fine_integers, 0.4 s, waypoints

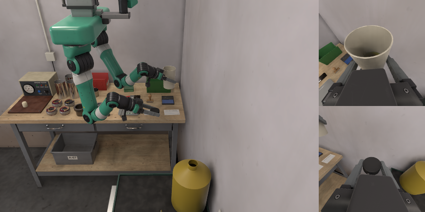R 364 -243 327, 84 27 -47, 31 -95 0, 51. L 455 82 357, 68 52 -53, 61 -79 0, 75. Base. Camera 370 -1235 1002, 1 84 -54, 100 -1 1
36430,-24348,32653,-25332,-3977,-15225,5100,45542,8167,35721,-23681,-8018,-13199,7476,0,0,0

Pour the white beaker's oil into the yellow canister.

36433,-24343,32658,-25322,-3988,-15212,4134,45965,6695,36170,-23824,-7889,-13330,6894,34,-43,-3
